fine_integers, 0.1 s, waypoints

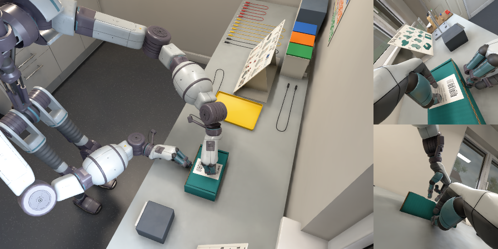R 729 59 812, 79 4 -62, 61 -17 77, 0, tips 21 44 153, 24 74 156, 9 54 93. L 841 59 866, 15 4 -99, -25 97 0, 9, tips 21 -37 153, 23 -78 155, 9 -54 93. Base. Camera 971 -489 1878, -25 56 -79, 92 38 -1
72920,5939,81182,18422,15807,9370,0,2103,4416,15285,2370,7431,15553,867,5434,9312,84099,5880,86638,-3699,29605,318,861,2143,-3740,15317,2325,-7841,15510,856,-5441,9295,0,0,0

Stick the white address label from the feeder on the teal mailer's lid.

72993,5907,81277,18535,15885,9289,0,2092,4395,15289,2370,7329,15550,881,5475,9337,79931,5776,85979,-3367,29680,530,966,2130,-3730,15316,2306,-7828,15466,798,-5428,9239,6,-3,-1
